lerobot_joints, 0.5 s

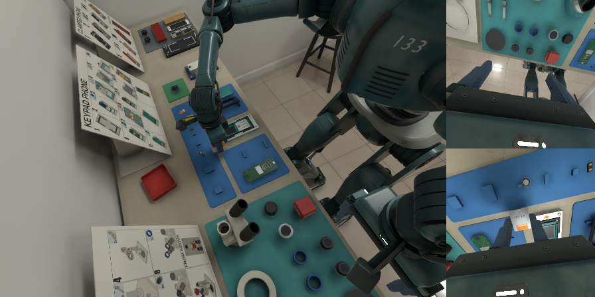R joints 84 34 -97 96 -96 80 -118, 470 -131 46, 1 0 -100, 1 -100 0, 36. L joints -13 121 22 127 119 -77 44, 330 298 230, 0 0 -100, 0 -100 0, 110. Torso joints 341. Base. Camera 516 289 665, -8 -54 -84, -92 37 -15
{"right_j1.pos": 84.4, "right_j2.pos": 34.0, "right_j3.pos": -96.9, "right_j4.pos": 96.4, "right_j5.pos": -96.3, "right_j6.pos": 80.4, "right_j7.pos": -117.6, "right_grip.pos": 32, "left_j1.pos": -12.7, "left_j2.pos": 121.5, "left_j3.pos": 22.4, "left_j4.pos": 127.2, "left_j5.pos": 119.2, "left_j6.pos": -77.4, "left_j7.pos": 43.8, "left_grip.pos": 100, "t1.pos": 341.3, "forward.pos": 0.0, "left.pos": 0.0, "turn_left.pos": 0.0}

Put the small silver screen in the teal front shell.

{"right_j1.pos": 83.4, "right_j2.pos": 48.7, "right_j3.pos": -99.4, "right_j4.pos": 113.3, "right_j5.pos": -100.1, "right_j6.pos": 78.6, "right_j7.pos": -114.8, "right_grip.pos": 31, "left_j1.pos": -12.8, "left_j2.pos": 121.5, "left_j3.pos": 22.3, "left_j4.pos": 127.3, "left_j5.pos": 119.0, "left_j6.pos": -77.2, "left_j7.pos": 43.8, "left_grip.pos": 100, "t1.pos": 342.6, "forward.pos": -0.1, "left.pos": 0.0, "turn_left.pos": 0.0}
